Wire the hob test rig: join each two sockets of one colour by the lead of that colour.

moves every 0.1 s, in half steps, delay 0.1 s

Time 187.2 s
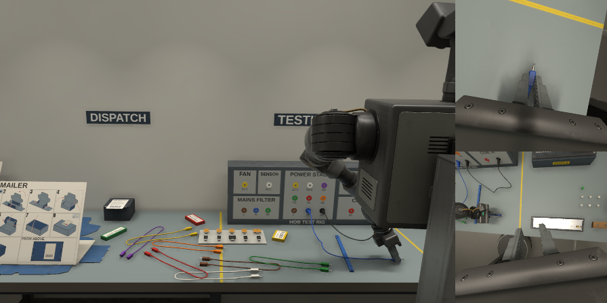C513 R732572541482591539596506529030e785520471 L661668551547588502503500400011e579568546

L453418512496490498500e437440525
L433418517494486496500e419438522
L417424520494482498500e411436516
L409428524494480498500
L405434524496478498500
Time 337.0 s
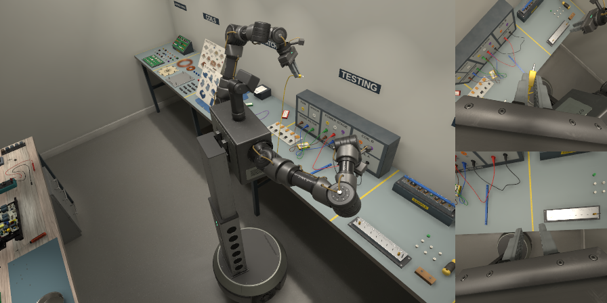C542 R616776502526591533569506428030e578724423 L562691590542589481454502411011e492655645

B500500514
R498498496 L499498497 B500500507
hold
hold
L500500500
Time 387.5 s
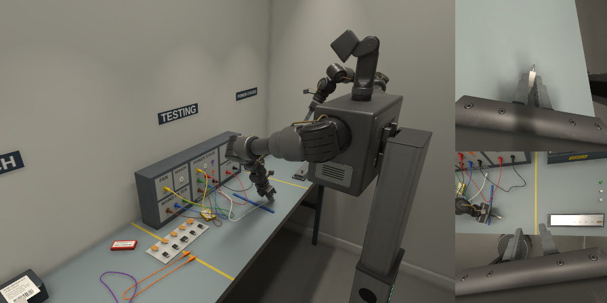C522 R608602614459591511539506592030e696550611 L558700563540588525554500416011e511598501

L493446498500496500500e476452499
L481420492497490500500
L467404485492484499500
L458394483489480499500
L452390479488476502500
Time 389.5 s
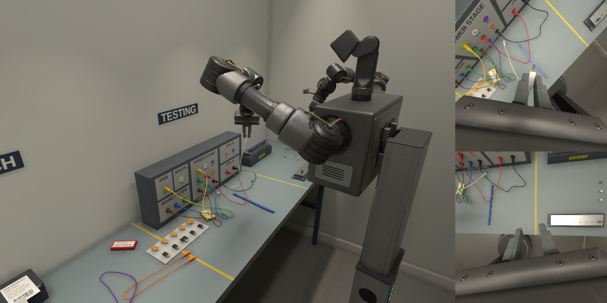C522 R608602614459591511539506592030e696550611 L522598551501594533600502494011e494522474

L533390535513478500500e548436502
L533390535514478499500e550440501
L517384530514476499500
L496382521516470500500
L491382520514468499500
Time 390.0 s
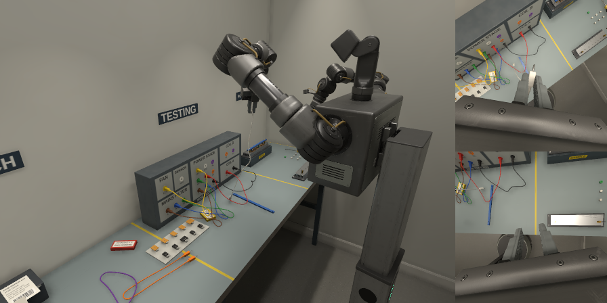C522 R609602614459591511539506592030e696550611 L527570558493590542599501515011e505507473

L503386529515468496500
L529406546515472493500e566458521
L562436563511478491500e577472543
L586466574506486488500e582488562
L599490577501492486500e579504572
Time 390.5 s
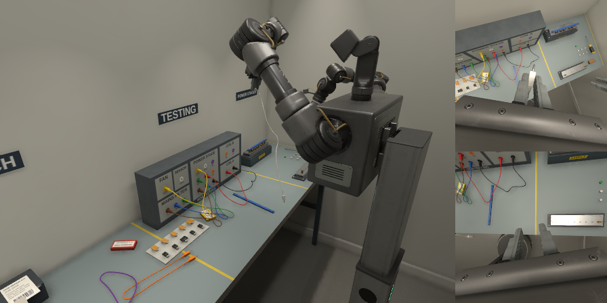C522 R608602614459591511539506592030e696549611 L534548568487586549592492538011e519496475

L594516571499496486500
L585546560493500482500
L564568541489502480500
L538578521486504483500
L513570507488502489500
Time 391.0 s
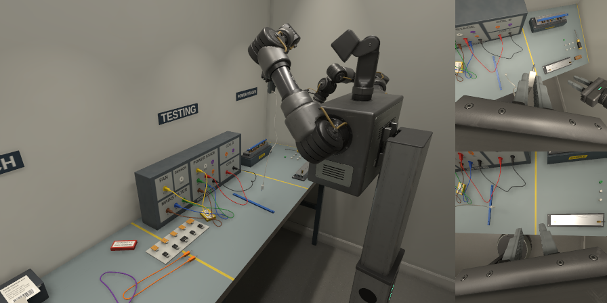C522 R609602614459590511539506592030e696550611 L555556583498590544590482541011e534502493

L502556499491502492500
L499540496493502495500
L498530494495502497500
L498528494495500497500e493510503
L496528495495500497500
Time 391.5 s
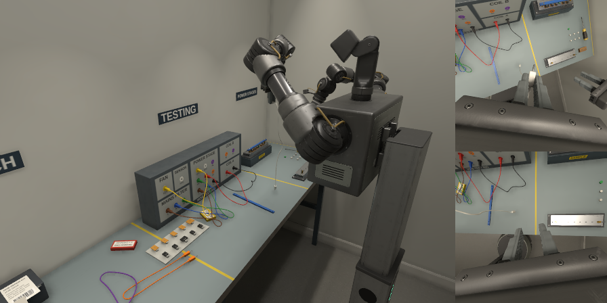C522 R608602614459591511539506592030e696550611 L555568583504592538589480540011e531509499

L495532494495500497500
L490538490495500497500
L480550482492500496500
L467566472491502495500
L456582461489502493500
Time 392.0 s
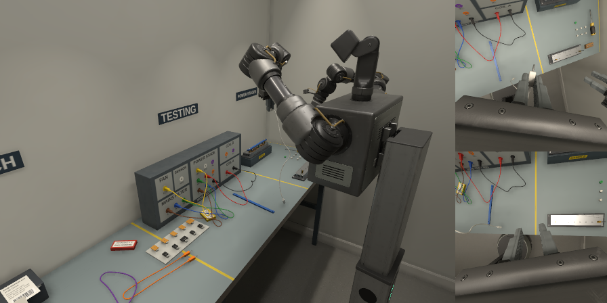C522 R609602614459590511539506592030e696550611 L553579581507594533589479542011e527514500

L445588452491500492500
L439590444494498492500e415548468
L435588442495498494500
L436586441496498495500
L438586442500496497500
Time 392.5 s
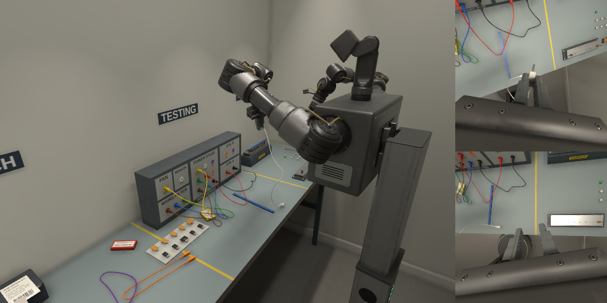C522 R608602614459591511539506592030e696550611 L539600569512596527587477543011e508526494

L436586446503492500500
L430588449504490505500
L426588457505488509500e450548458
L422588468506484513500
L418584484507480518500
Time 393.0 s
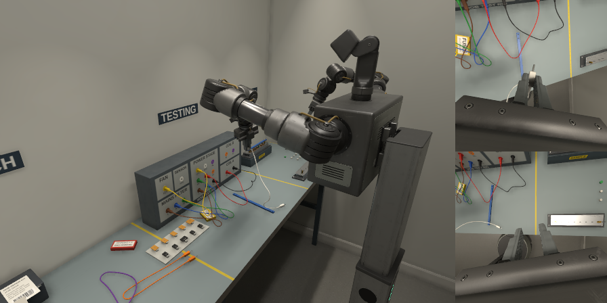C522 R608602614459591511539506592030e696550611 L522622556507595530584478549011e491540483

L413580507509476524500
L415568525509472526500
L421554539510470528500e517534537
L433540541507470528500e529526548
L442530540506470526500e532526549
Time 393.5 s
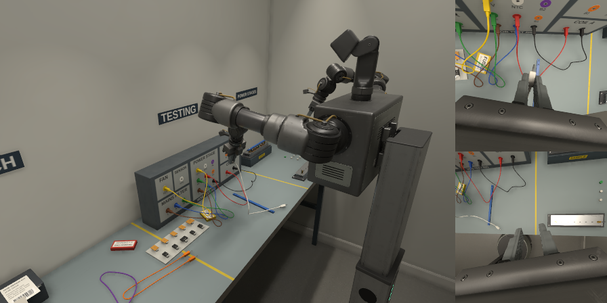C522 R608602614459591511539506592030e696550611 L501640560481592535575490566011e489551484

L448524534505472522500e531534547
L451522532504472520500e530540540
L453528531503478516500e524556532
L454536532502486512500e515568524
L457540530502492506500e508570509
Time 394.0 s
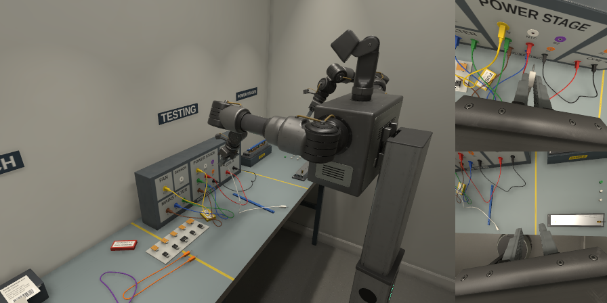C522 R609602614459590511539506592030e696550611 L489647568459586531560499580011e495561494

L463536525e505560503
L474526516e503538500
L488514507e504520502
Le500502500
hold
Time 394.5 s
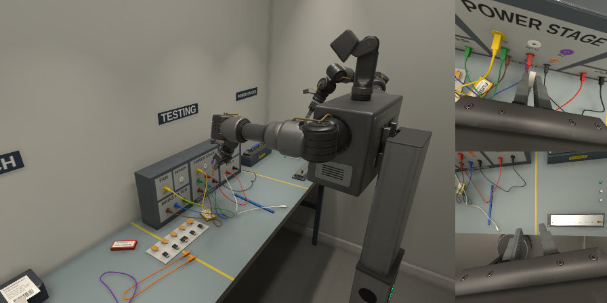C522 R608601614459591511539506592030e696550611 L482653573457585531558500582011e497573496

hold
L497498500
L487498503497500497500
L477498506496500495500
L472498510495500494500
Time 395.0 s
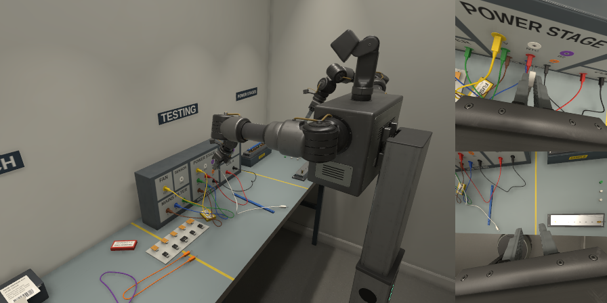C522 R608602614459591511539506592030e696550611 L481653573457585531558500582011e497573496

L472498513
L474498513
L479498512500500500500
L486500509
L489500506
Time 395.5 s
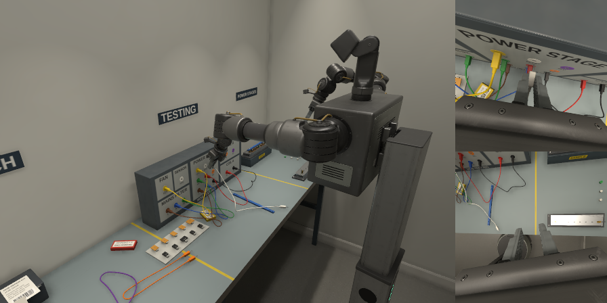C522 R608602614459591511539506592030e696550611 L474653576460587529558500582011e499573498

L489500506
L488500507
L491500508
hold
hold
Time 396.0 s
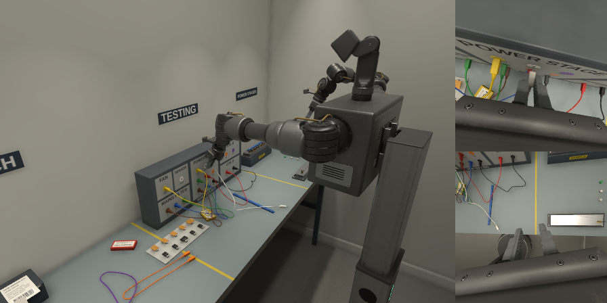C522 R609601614459590511539506592030e696550611 L472653577460587528558500582011e501574500

hold
L488500510
L481500515503500503500
L477500519504500505500
L475500520505500506500
L475500520
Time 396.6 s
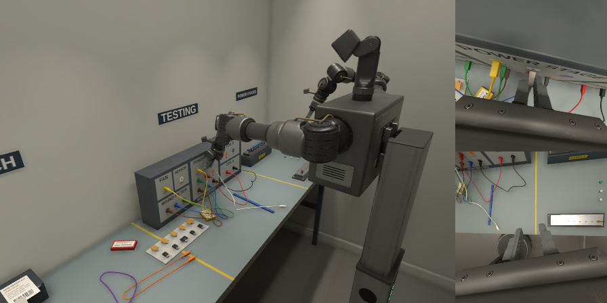C522 R609601613459590511539506592030e696550611 L471653578459587528557501582011e503574501

L478498518
L491498508503502500500
L498498501502502499500
L503498500
L506498498
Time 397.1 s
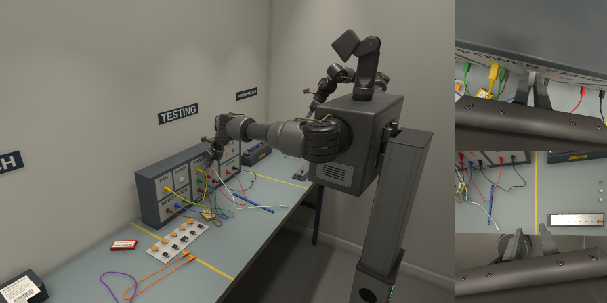C522 R609601614459590511539506592030e696550611 L470653579459587528558500582011e502574501

L507498497
L506498498
L500498503500500500500
L492498509501500502500
L488498510
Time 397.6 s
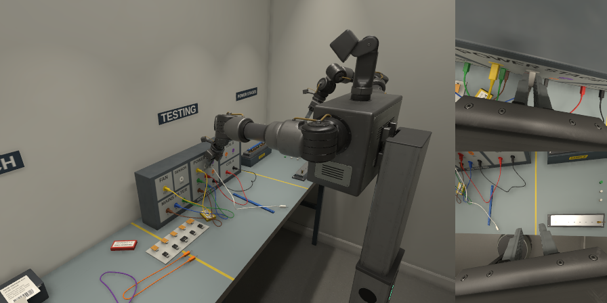C522 R608602614459591511539506592030e696550611 L470653579459587529558500582011e501574500

L484498513503500503500
hold
hold
hold
L492500506504500505519
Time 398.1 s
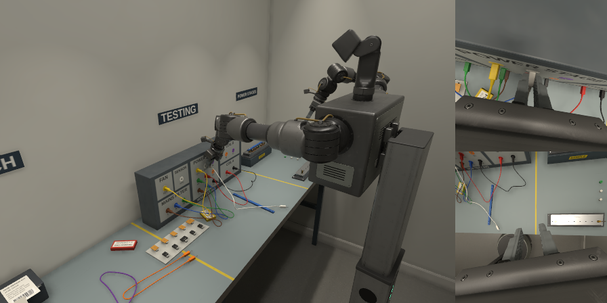C522 R609601613459590511539506592030e696550611 L470653579459587528558500582011e503575501

L498496501
L508484494
L519472485500502500500
L532454476497510500500e474460477
L537446473494520499500e470452473
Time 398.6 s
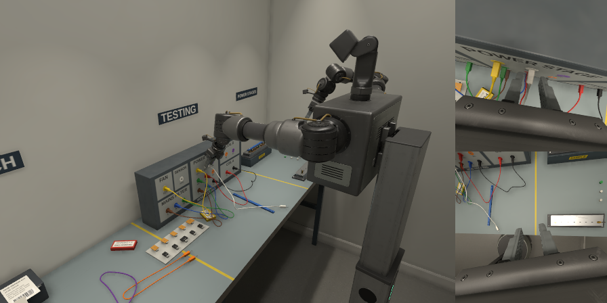C522 R608602615459591511539507592030e696550611 L472650578458586529558500581030e500573499

L538448474490530498500e472452471
Re500502500 L535456477488536494500e476458473
L535464479488538494500
L538472477486540496500
L545472479487540497500
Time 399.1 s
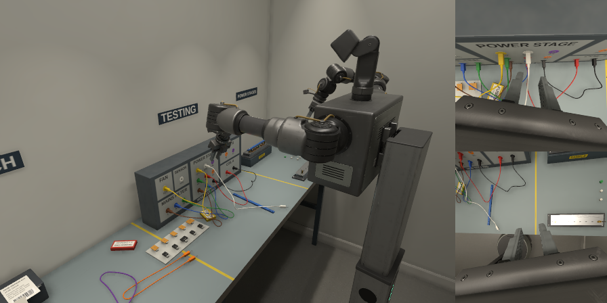C522 R608602614459591511539506592030e696550611 L481639571469589532578505562030e493562492

L549482478489538496500
L552488478489538496500
L552498481488540494500
L553506483489540493500
L554514484491538495500
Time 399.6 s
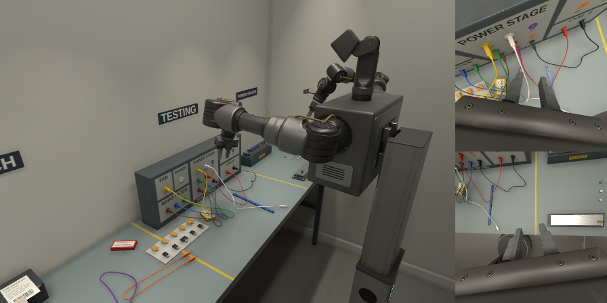C522 R608602614459591511539506592030e696550611 L494635566483593531594507532030e491557488

L557518485493540495500e497500497
L560522485493540495500
L557524485493540495500
L558528486492540494500
L557528487495540494500
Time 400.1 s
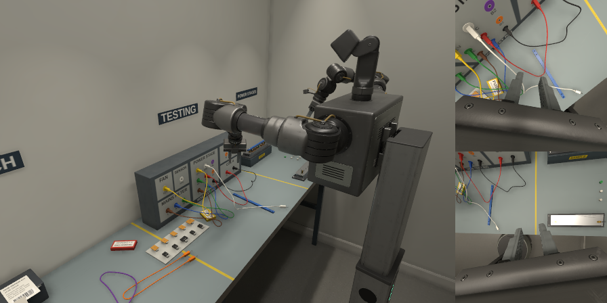C522 R608602614459591511539506592030e696550611 L508640563497596529600504498030e490558487

L560528488497540493500
L558528486498540494500
L558528486498540494500
L561528486499540493500
L560528488499540493500
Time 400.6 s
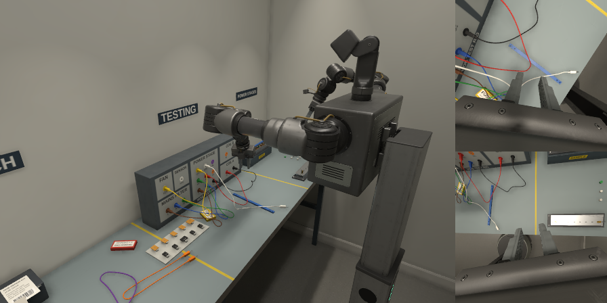C522 R608602614459591511539506592030e696550611 L522647560511596525593498464030e491563489

L560528488501540492500e506514511
L560528488501540492500
L558528486501540492500
L560528488501540492500
L560528488504538492500
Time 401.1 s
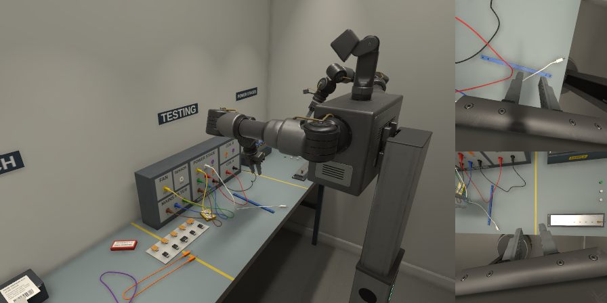C522 R608602614459591511539506592030e696549611 L537655557525595519575493435030e493567491

L561530486505538491500
L561532486505538491500
L561534486505540491500
L561536489505540491500
L560542488506538492500
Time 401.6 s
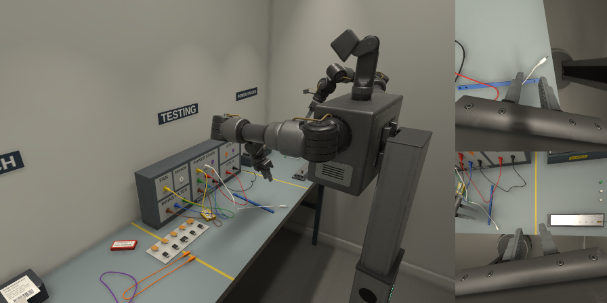C522 R608602614459591511539506592030e696549611 L552663553538592512549491413030e497574495

L555548489509538492500
L547556488509538492500e528534521
L538564490511536494500
L529566492510532497500
L518558493509526498500
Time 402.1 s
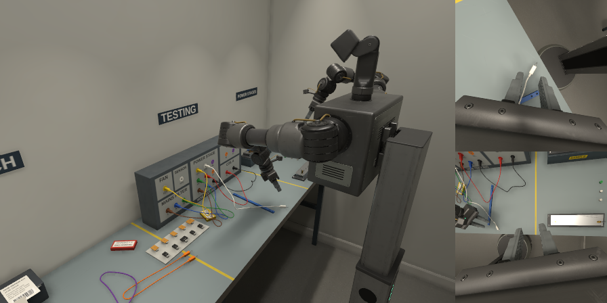C522 R608602614459591511539506592030e696550611 L564676551546589505518496402030e503583500

L512542496507518499500
L504524499504510499500
L502508499
hold
hold
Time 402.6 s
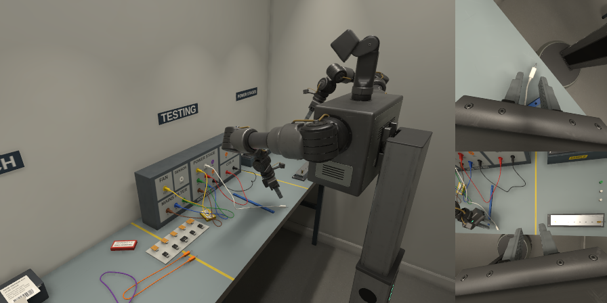C522 R608602614459591511539506592030e696550611 L567684550547588503506500400030e507589502

hold
L503510497500504500500
L507522497500512497500
L513536494500520497500
L518544493500522497500
L516552492500522497500
